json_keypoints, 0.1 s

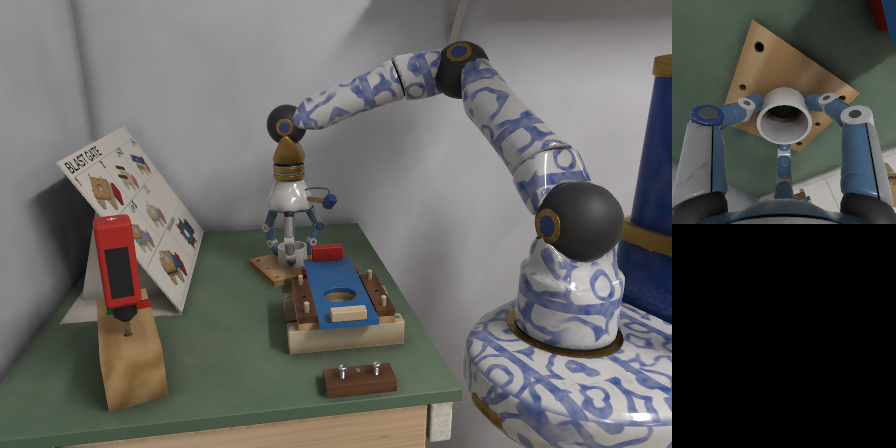R 342 -424 876, 0 1 -100, 99 11 0, 54, tips 0 -35 147, 30 18 147, -31 18 147. Base. Camera 639 493 1248, -37 -87 -31, -92 40 -1
{"arm": {"points": [341.9, -425.4, 995.7, 304.9, -428.5, 875.7, 378.7, -420.0, 875.7], "thumb": [0.0, -35.0, 146.9], "index": [30.2, 17.5, 147.2], "middle": [-30.6, 17.7, 146.5]}, "base": [0.0, 0.0, 0.000]}

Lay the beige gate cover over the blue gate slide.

{"arm": {"points": [342.1, -425.5, 995.5, 314.1, -427.6, 875.4, 369.9, -421.2, 875.5], "thumb": [0.0, -8.6, 135.4], "index": [-2.0, -1.1, 128.6], "middle": [0.6, -0.4, 130.0]}}
